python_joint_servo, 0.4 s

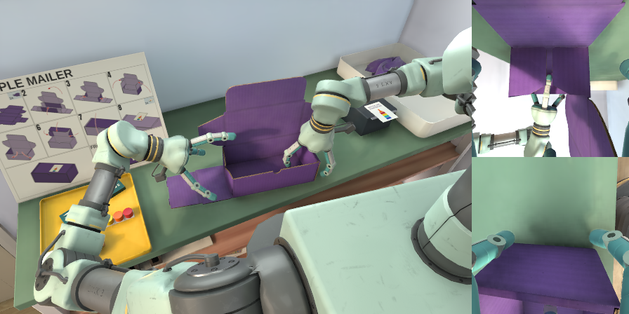R joints 91 32 -102 116 -132 94 89, 465 -118 34, 16 0 -99, -85 51 -14, 97, tips 0 -55 147, 51 30 147, -48 28 147. L joints 38 44 -29 100 -101 93 36, 472 144 87, -1 -87 -50, 87 24 -43, 142, tips 0 91 141, 79 -45 142, -78 -45 142. Torso joints 316. Base. Camera -54 230 665, 67 -18 -73, -26 -97 0
right.servo_j([1.595, 0.561, -1.779, 2.026, -2.303, 1.645, 1.545])
right.gripper.move(0.097)
right.move_thumb(0.000, -0.055, 0.147)
right.move_index(0.051, 0.030, 0.147)
right.move_middle(-0.048, 0.028, 0.147)
left.servo_j([0.658, 0.763, -0.503, 1.749, -1.756, 1.616, 0.631])
left.gripper.move(0.142)
left.move_thumb(0.000, 0.091, 0.141)
left.move_index(0.079, -0.045, 0.142)
left.move_middle(-0.078, -0.045, 0.142)
torso.move(0.316)
base.move(0.000, 0.000, 0.000)

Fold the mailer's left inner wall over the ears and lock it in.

right.servo_j([1.597, 0.522, -1.786, 1.963, -2.247, 1.674, 1.503])
right.gripper.move(0.096)
right.move_thumb(0.000, -0.054, 0.147)
right.move_index(0.049, 0.029, 0.147)
